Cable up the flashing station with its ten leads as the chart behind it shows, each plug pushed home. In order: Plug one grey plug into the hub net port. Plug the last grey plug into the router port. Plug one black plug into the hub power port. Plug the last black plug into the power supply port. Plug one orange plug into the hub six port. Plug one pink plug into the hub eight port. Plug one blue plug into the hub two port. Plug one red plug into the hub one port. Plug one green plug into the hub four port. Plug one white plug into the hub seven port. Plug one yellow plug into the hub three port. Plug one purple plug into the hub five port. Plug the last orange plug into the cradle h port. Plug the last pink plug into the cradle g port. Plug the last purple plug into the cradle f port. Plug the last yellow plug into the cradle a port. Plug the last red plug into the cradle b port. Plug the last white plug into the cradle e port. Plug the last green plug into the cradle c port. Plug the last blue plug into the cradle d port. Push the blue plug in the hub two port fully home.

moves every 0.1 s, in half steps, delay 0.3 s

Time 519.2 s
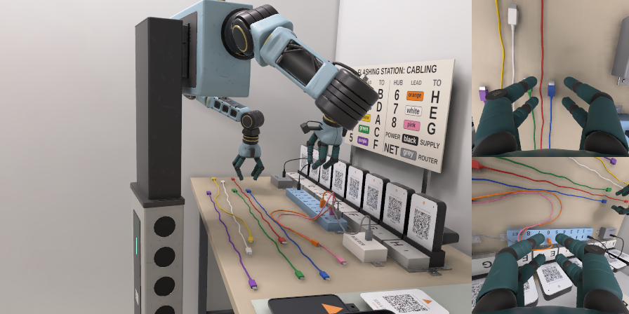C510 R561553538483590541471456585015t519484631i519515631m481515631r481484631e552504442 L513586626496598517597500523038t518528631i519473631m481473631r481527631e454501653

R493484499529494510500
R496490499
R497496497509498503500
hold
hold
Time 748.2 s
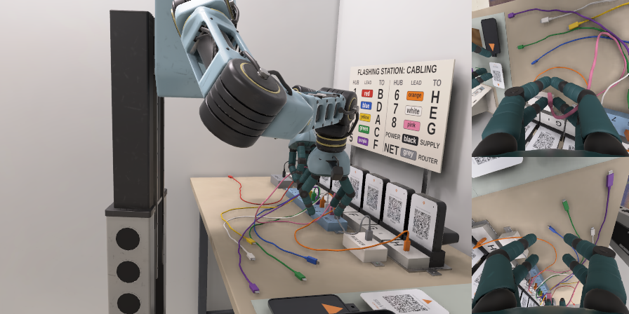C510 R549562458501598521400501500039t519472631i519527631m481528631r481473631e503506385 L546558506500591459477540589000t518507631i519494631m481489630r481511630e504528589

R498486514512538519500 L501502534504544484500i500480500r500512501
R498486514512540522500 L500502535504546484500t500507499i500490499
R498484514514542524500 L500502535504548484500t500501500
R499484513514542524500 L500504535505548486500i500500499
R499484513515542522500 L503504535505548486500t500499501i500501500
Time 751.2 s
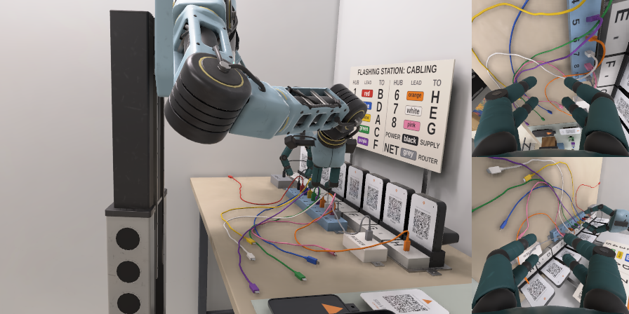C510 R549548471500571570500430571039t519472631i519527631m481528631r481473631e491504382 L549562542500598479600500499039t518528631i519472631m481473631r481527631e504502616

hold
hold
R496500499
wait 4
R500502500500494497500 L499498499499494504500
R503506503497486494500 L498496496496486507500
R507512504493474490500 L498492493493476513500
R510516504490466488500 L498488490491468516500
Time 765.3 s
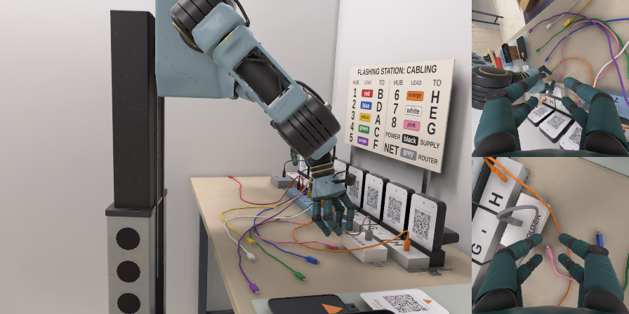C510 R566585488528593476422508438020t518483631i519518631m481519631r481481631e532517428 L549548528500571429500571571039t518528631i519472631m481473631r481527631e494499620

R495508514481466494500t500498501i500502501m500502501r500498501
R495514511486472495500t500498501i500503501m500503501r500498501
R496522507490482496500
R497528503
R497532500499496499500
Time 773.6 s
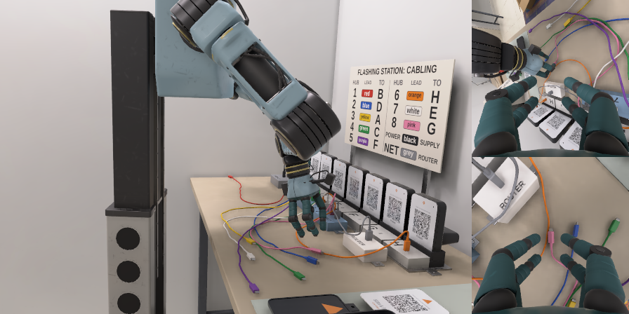C510 R550586486527595481443500418024t518480631i519521631m481521631r481479631e531516422 L549548529500571429500571571039t518528631i519472631m481473631r481527631e494499620

R532506472510498515500t500507498i500490497m500492497r500509497
R528510476510498512500t501500500i500499500m500499500r500502500
R521518481t500498501
R511526488504500504500t500497501
R504532493
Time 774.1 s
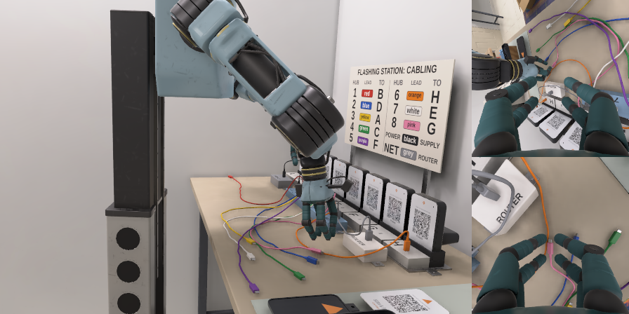C510 R556587481517598488444500417007t518489630i519512630m481513630r481487630e530514416 L549548528500571429500571571039t518528631i519472631m481473631r481527631e494499620

R500534497501500501500
R499530499
R499526499
R499520499
R499514499
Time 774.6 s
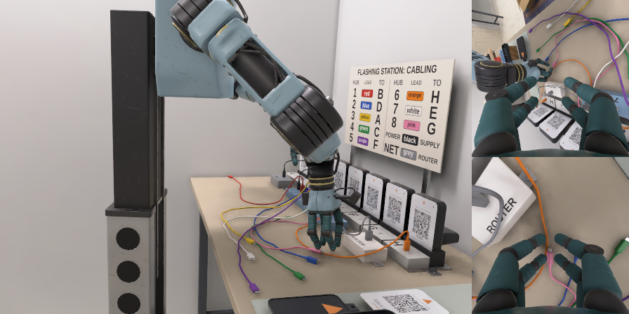C510 R558593479515598490444500417012t519486631i519514631m481514631r481486631e529514415 L549548528500571429500571571039t518528631i519472631m481473631r481527631e494499620

hold
hold
hold
hold
Rm500484493r500515493
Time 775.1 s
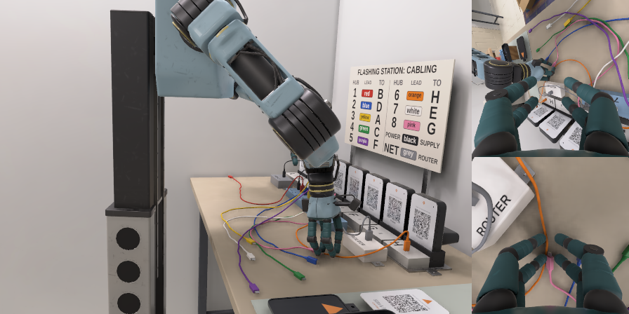C510 R559596479515598491444500417012t519486631i519514631m481514631r481486631e529515416 L549548528500571429500571571039t518528631i519472631m481473631r481527631e494499620

hold
Rm500485493r500515493
Rm500485492r500515492
R499502499m500486492
Rm500486492r500514492
hold
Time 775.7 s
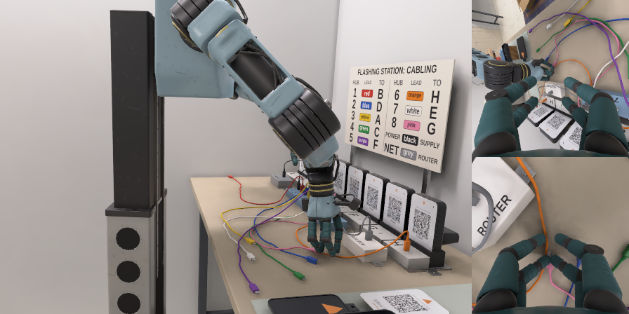C510 R559596479515598491444501417012t519486631i519514631m481506628r481493628e529515416 L549548528500571429500571571039t518528631i519472631m481473631r481527631e494499620

hold
hold
R499496499 Lt500502500i500498500m500497500r500503500
R499490499
R497476500500502500500
R496464502503504500500
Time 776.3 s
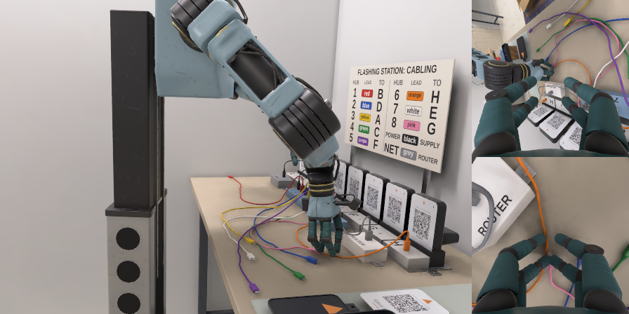C510 R559596479515599491444501417012t519486631i519514631m481505627r481494627e529515416 L549548528500571429500571571039t518528631i519472631m481473631r481527631e494499620

R493454507509510505500
R490450510514518508500
R488448516520526511500
R485446519523532513500
R484446520526534513500
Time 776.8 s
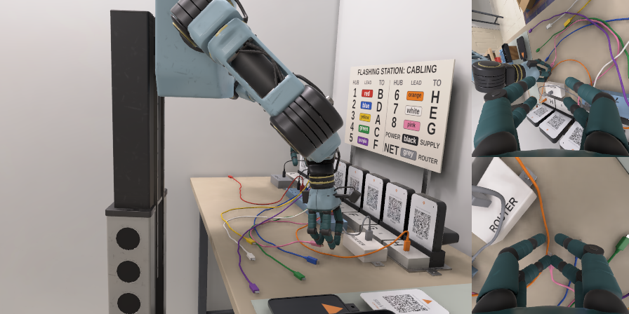C510 R558590480513599493442502419012t519486631i519514631m481506627r481495626e529514414 L549548528500571429500571571043t518530631i519470631m481470631r481530631e494499620

R484448520527534515500
R485456519527534515500
R491470513520526511500
hold
R496496502504506504500
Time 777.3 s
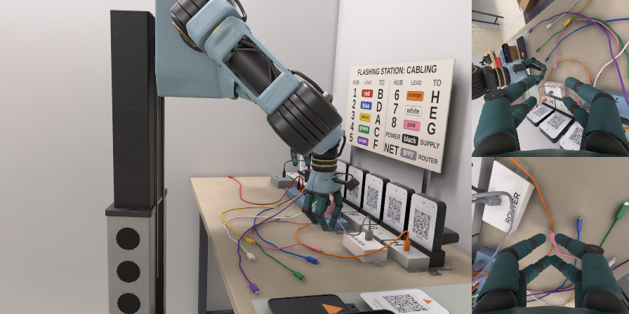C510 R555580484505600508425508434012t519486631i519514631m481506627r481495626e528512410 L549548528500571429500571571043t518530631i519470631m481470631r481530631e494499620

hold
hold
hold
R500502497497496497500t500496500i500504500m500512504r500487505
R501508499493490493500m500513504r500486505
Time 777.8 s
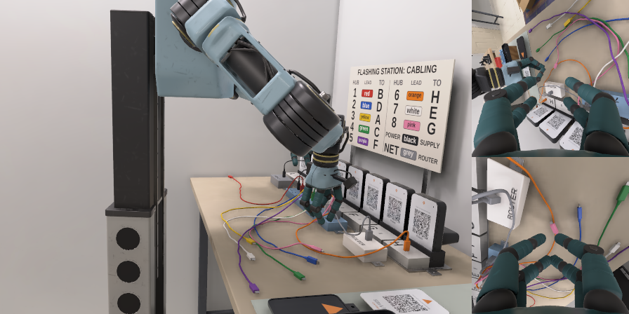C510 R554577486501599514419509442012t519486631i519514631m481506627r481495626e526512407 L549548528500571429500571571043t518530631i519470631m481470631r481530631e494499620

R504514496484482488500
R507520496478476482500
R508524494475472480500
R507526496474468478500m500501500r500499500
R508528494472468480500
R508528494472468477500
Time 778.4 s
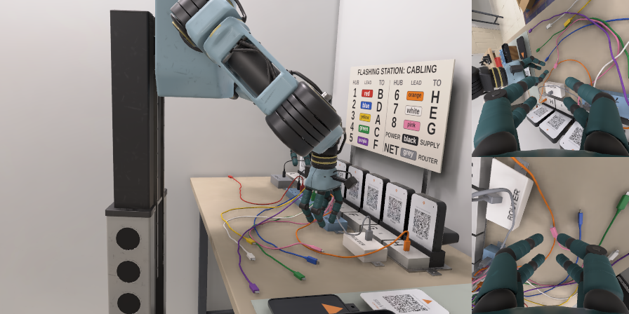C510 R555579485505600508424509435019t519482631i519518631m481518631r481483631e527512410 L549548528500571429500571571043t518530631i519470631m481470631r481530631e494499620

R508528494472468477500
R505528494474468478500
R504528496478474482500
R504528496483480486500
R503528497
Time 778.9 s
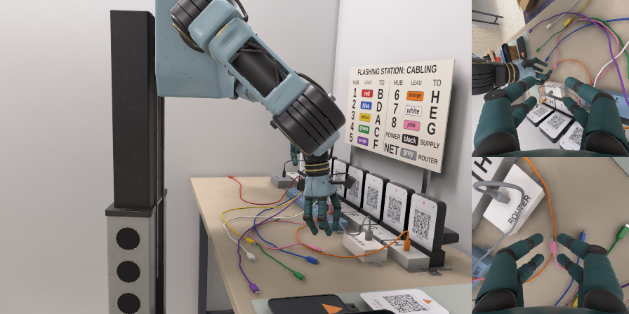C510 R558585484520598492441505419020t519482631i519518631m481518631r481482631e531513416 L549548528500571429500571571043t518530631i519470631m481470631r481530631e494499620

R500528497496494496500
R499526499
R499524499
R499522499
R497520497
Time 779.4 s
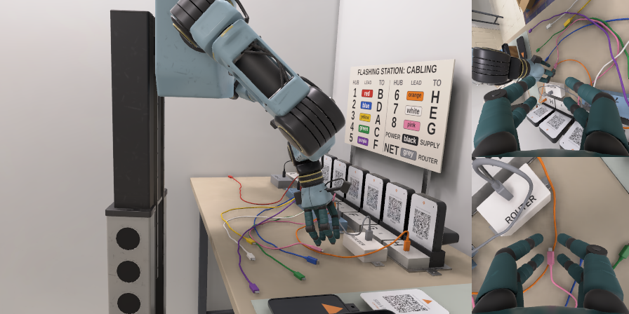C510 R559591483530594484453500412020t519482631i519518631m481518631r481482631e532514420 L549548528500571429500571571043t518530631i519470631m481470631r481530631e494499620

R497516497
R499512499
hold
hold
hold
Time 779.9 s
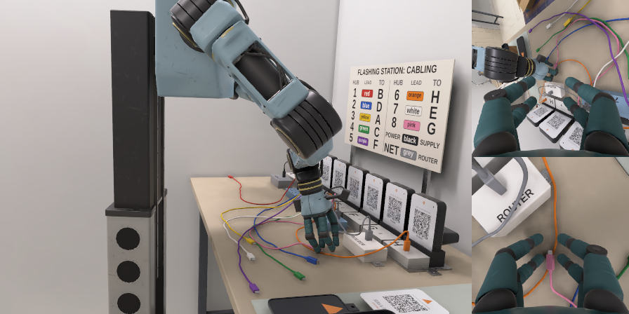C510 R559595483530594484453500412020t519482631i519518631m481518631r481482631e531516422 L549548528500571429500571571043t518530631i519470631m481470631r481530631e494499620

Rm500501500r500507500
Rr500516494
Rm500487497
Rm500486496r500515493
Rr500515492
Rr500514492
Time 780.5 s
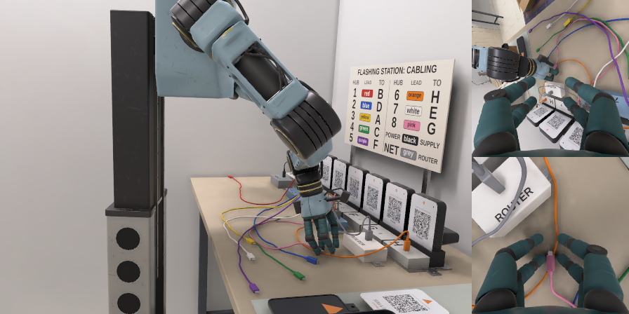C510 R559596483530594484453500412020t519482631i519518631m481519631r481487631e531516422 L549548528500571429500571571043t518530631i519470631m481470631r481530631e494499620

hold
hold
Rm500490496
hold
hold
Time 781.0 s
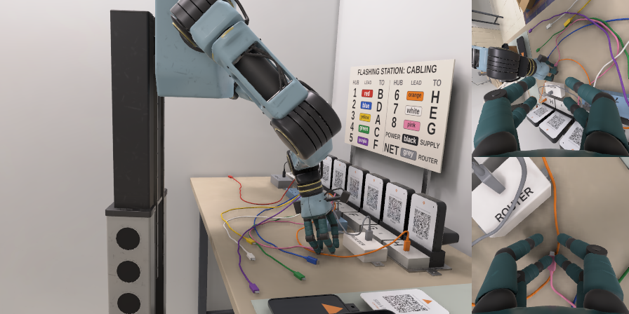C510 R559596483530594484453500412020t519482631i519518631m481514631r481495627e531516422 L549548528500571429500571571043t518530631i519470631m481470631r481530631e494499620

R497498497
R497496497
R499492499
R499490499
R499486499
R499484499
R499480499
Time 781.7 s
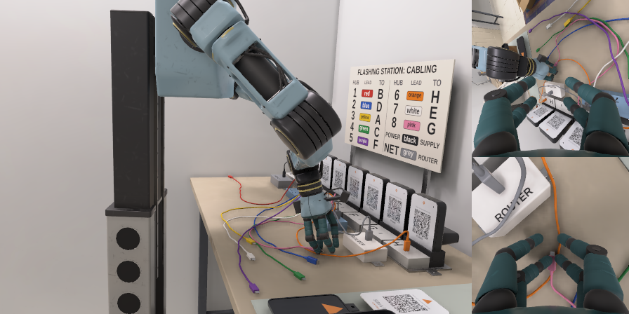C510 R559596483530594484453500412020t519482631i519518631m481515631r481496627e531516422 L549548528500571429500571571043t518530631i519470631m481470631r481530631e494499620

R499480499
R499482499
R499486499
hold
hold
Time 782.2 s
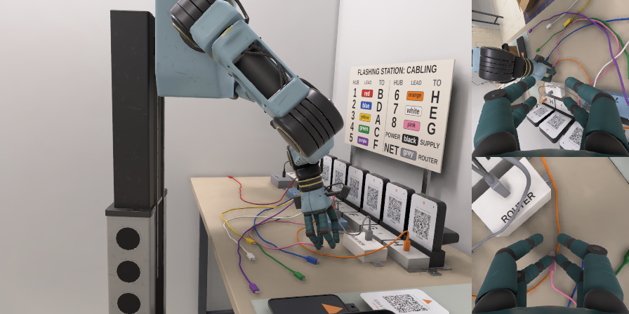C510 R559592483530594485453500412020t519482631i519518631m481515631r481496627e531515421 L549548528500571429500571571043t518530631i519470631m481470631r481530631e494499620

hold
hold
R499492499
R499484499
R497472500500502500500
R497462500501504501500
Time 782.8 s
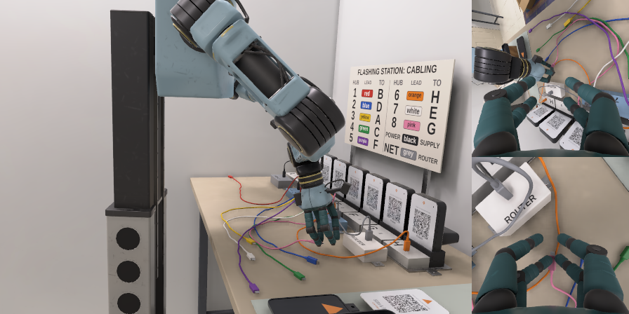C510 R559591483530594484453500412020t519482631i519518631m481515631r481496627e532514420 L549548528500571429500571571043t518530631i519470631m481470631r481530631e494499620

R493454504509512505500
R489450509516522509500
R485446513520532513500
R484446515525536515500
R484446515526538516500
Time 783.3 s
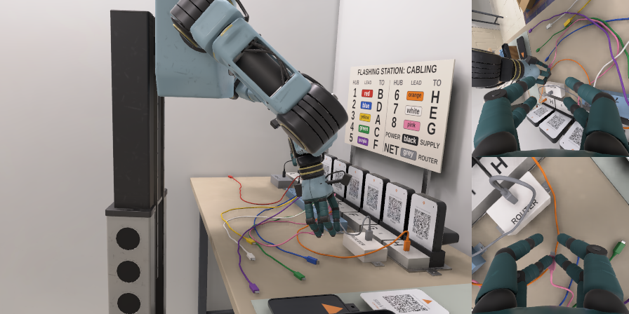C510 R558584484528595486450502413020t519482631i519518631m481515631r481496626e532513419 L549548528500571429500571571043t518530631i519470631m481470631r481530631e494499620

R484448515526538516500
R485458513526540516500
R486470512526540516500
R488484510526540516500
R489494509527538517500
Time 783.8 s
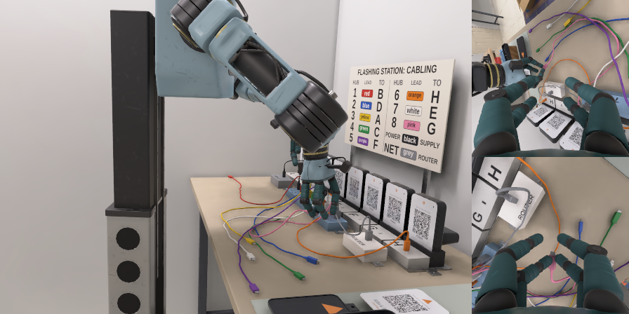C510 R555574488516599497430509429020t519482631i519518631m481515631r481496626e531512415 L549548528500571429500571571043t518530631i519470631m481470631r481530631e494499620

R490500507527538517500
R490504507529538516500
R489504506527540515500
R489504506527540515500 L498500496
R489504506526540516500 L495508485
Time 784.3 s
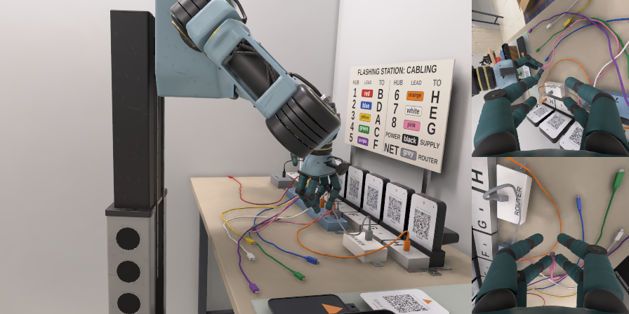C510 R553571490506599512412511453020t519482631i519518631m481515631r481496626e527513411 L549548528500571429500571571043t518530631i519470631m481470631r481530631e494499620

R489504506526538516500 L493520466
R490504507526538516500 L490538444
R492504506527538515500 L489550427
R490504505523532513500 L493550425
R493502502517524511500 L499544436
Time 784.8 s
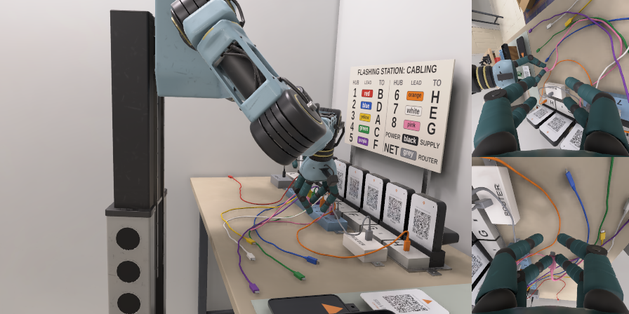C510 R551572492501596529402507481020t519482631i519518631m481515631r481496626e521516406 L549550526500571429500571571043t518530631i519470631m481470631r481530631e495501619

R496500502510514507500 L504532455
L506522473
R497500500 L504512487
hold
R497500500501500499500
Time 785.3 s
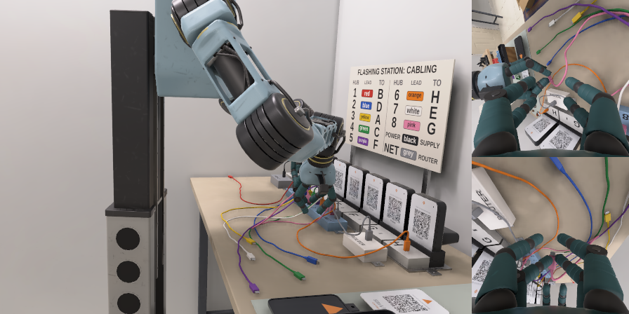C510 R550572493500591541400500500020t519482631i519518631m481515631r481496626e516517403 L548559513499571429500571571043t518530631i519470631m481470631r481530631e498513610

hold
hold
L499498499
hold
hold
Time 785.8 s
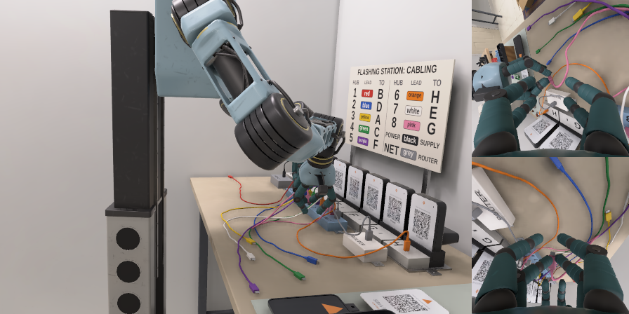C510 R550573493500591542400500500020t519482631i519518631m481515631r481496626e515517402 L549560512500571429500571571043t518530631i519470631m481470631r481530631e499515608

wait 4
L498504496497498503500t500498500i500502500m500502500r500497500
L497510492493494510500t500495500i500505500m500505500r500494500
L497518486488488519500
L497524480484482526500t500495500i500505500m500505500r500494500
L496528477481478532500t500495500i500505500m500505500r500494500
L496530475480476533500t500495500i500505500m500505500r500494500
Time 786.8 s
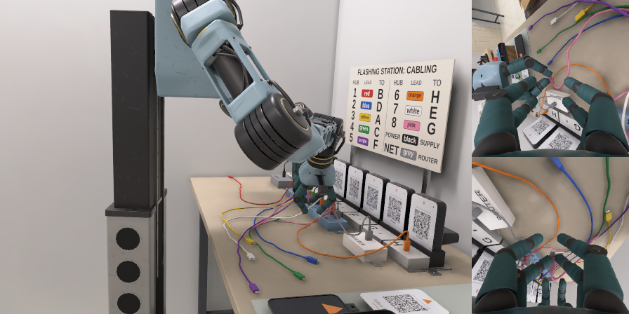C510 R550573493500591542400500500020t519482631i519518631m481515631r481496626e515517402 L549561511499569428497572569037t518527631i519473631m481472631r481526631e499515608

L494528475481478532500t500495500i500505500m500505500r500494500
L491524475484480529500t500495500i500505500m500505500r500494500
L485518478489486520500t500495500i500505500m500505500r500494500
L482510481493492513500t500495500i500505500m500505500r500494500
L482506484t500495500i500505500m500505500r500494500
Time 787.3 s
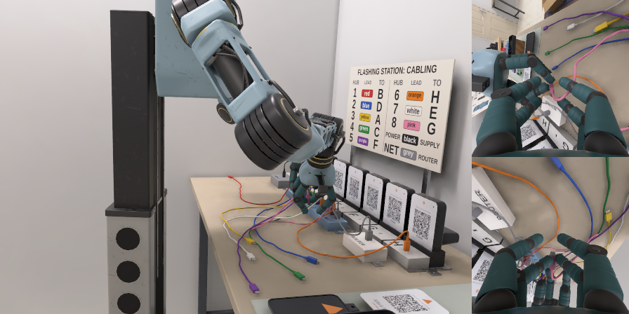C510 R550573493500591542400500500020t519482631i519518631m481515631r481496626e515517402 L548566506496559419471577558023t518519631i519480631m481479631r481518631e496520604

L484502488t500495500i500505500m500505500r500494500
L488500492t500495500i500505500m500505500r500494500
Lt500495500i500505500m500505500r500499499
Lt500495500i500505500m500505500r500500499
Lt500495500i500505500m500500499
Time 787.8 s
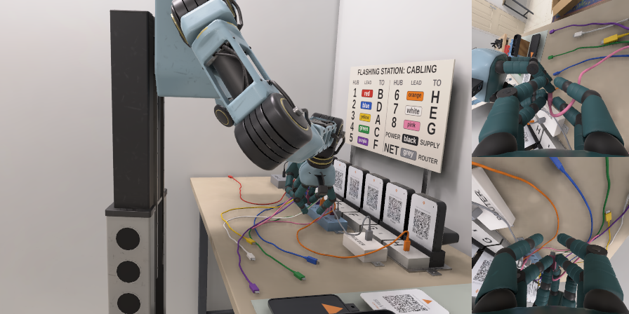C510 R550573493500591542400500500020t519482631i519518631m481515631r481496626e515517402 L545568503495555417462576553008t518512631i519487631m481486631r481511632e495522601

Li500504500m500499499
Lt501499500m500501499
Lt501497498i500504498m500507498r500494498
hold
Lr500494498
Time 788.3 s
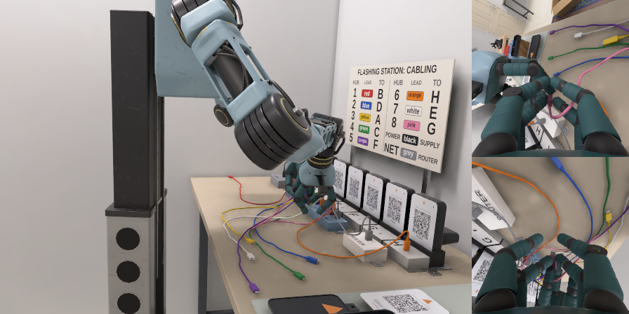C510 R550573493500591542400500500020t519482631i519518631m481515631r481497626e515517402 L545568503495555417462576553000t518506631i519493631m481488631r481511631e494522601

Lt500497499
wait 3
Rm500494498r500506497
Rm500499500r500501500
Rt500498500i500502500m500502500r500498500
Rt500495500i500505500m500504500r500496500
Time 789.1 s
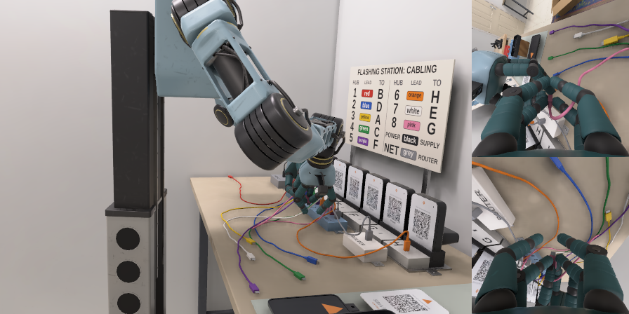C510 R550573493500591542400500500020t519482631i519518631m481516631r481497626e515517402 L545568503495555417463576553000t519506631i519493630m481489631r481510631e494522601

Rt500490500i500510500m500511500r500483502
Rt500492500i500508500m500513500r500477504 Lt500498499
Rm500513500r500481504 Li500503499
R497498500m500510500
Rm500507500
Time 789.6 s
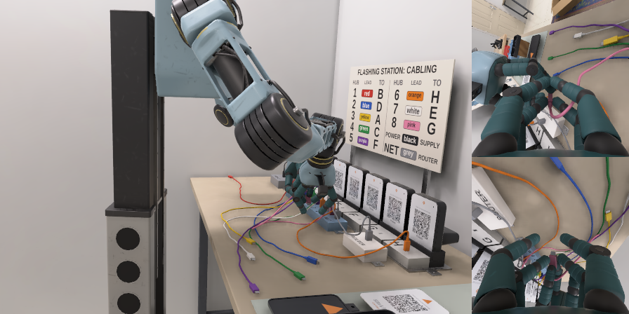C510 R550573493500591542400500500033t519475631i519524631m481521631r481488628e515517402 L545568503495555417463576553000t519506631i519493630m481490631r481510631e494522601

hold
Rm500503500
Rm500501500 Li500502499
hold
Rm500499500 Lt500498499
R497496497
R497492492m500498500
R498484482
R498476470m500498500
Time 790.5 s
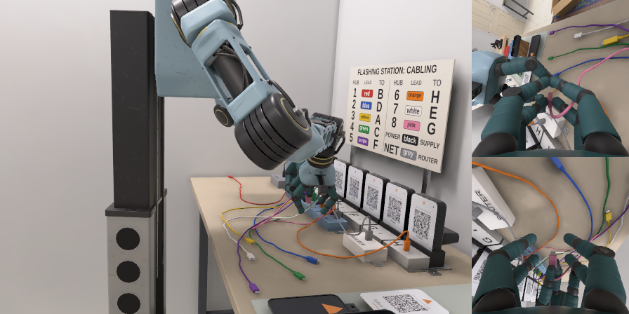C510 R550573493500591542400500500039t519472631i519527631m481531631r481473631e515517402 L545568503495555417463576553000t519506631i519493630m481490631r481510631e494522601

R507474460 L504496498504500498500
R524476454m500498500 L514488500510500498500
R551486449501502501500e498482479 L528474499521502498500
R580498446504502501500 L545458499532504495500
R601506444506504500500 L561452499544506494500
